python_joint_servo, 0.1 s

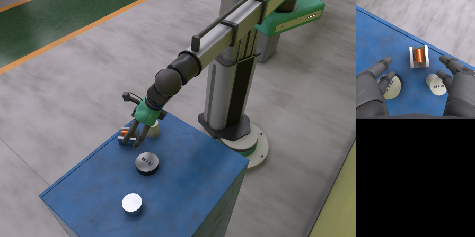R joints 67 184 187 -26 -78 156, 313 -871 81, -31 -37 -88, -77 63 0, 101, tips 19 -58 147, 18 59 147, -18 57 147, -18 -57 147. Torso joints 912. Camera 908 -1061 790, -58 35 -73, 51 86 0
arm.servo_j([1.161, 0.184, 0.187, -0.453, -1.354, 2.717])
arm.gripper.move(0.101)
arm.move_thumb(0.019, -0.058, 0.147)
arm.move_index(0.018, 0.059, 0.147)
arm.move_middle(-0.018, 0.057, 0.147)
arm.move_ring(-0.018, -0.057, 0.147)
torso.move(0.912)

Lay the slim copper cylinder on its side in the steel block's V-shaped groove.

arm.servo_j([1.116, 0.175, 0.178, -0.587, -1.325, 2.787])
arm.gripper.move(0.126)
arm.move_thumb(0.019, -0.074, 0.147)
arm.move_index(0.018, 0.073, 0.147)
arm.move_middle(-0.018, 0.074, 0.147)
arm.move_ring(-0.018, -0.074, 0.147)
